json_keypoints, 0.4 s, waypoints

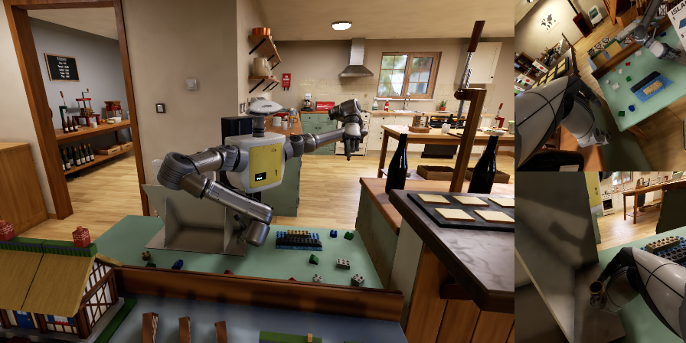R 337 -302 31, -68 -18 -71, -26 97 0, 15, tips 15 27 134, 17 69 136, 7 48 68, -11 47 60. L 462 199 340, 0 0 -100, -71 71 0, 34, tips 13 -16 134, 16 -85 135, 7 -47 80, -11 -44 71. Base. Camera 1141 -847 637, -75 58 -30, 61 79 0
{"right": {"points": [418.9, -280.2, 115.4, 341.4, -319.2, 30.7, 332.3, -285.0, 30.7], "thumb": [14.7, 27.0, 133.7], "index": [16.9, 69.0, 135.6], "middle": [7.2, 48.5, 67.8], "ring": [-10.7, 46.8, 60.2]}, "left": {"points": [461.8, 199.4, 460.2, 442.3, 218.4, 340.2, 480.8, 180.1, 340.2], "thumb": [12.9, -15.7, 133.7], "index": [16.4, -85.5, 135.3], "middle": [7.0, -46.9, 80.3], "ring": [-11.0, -43.8, 71.1]}, "base": [0.0, 0.0, 0.000]}

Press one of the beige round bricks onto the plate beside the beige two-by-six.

{"right": {"points": [442.6, -267.1, 169.3, 387.0, -298.3, 67.1, 379.6, -279.7, 67.4], "thumb": [15.7, 44.8, 129.0], "index": [18.6, 51.8, 130.2], "middle": [7.1, 47.8, 68.4], "ring": [-10.7, 46.3, 60.5]}, "left": {"points": [461.8, 199.6, 460.2, 442.4, 218.5, 340.2, 480.7, 180.4, 340.2], "thumb": [13.0, -15.5, 133.7], "index": [16.4, -85.6, 135.3], "middle": [6.9, -46.9, 80.4], "ring": [-11.1, -44.1, 70.4]}}
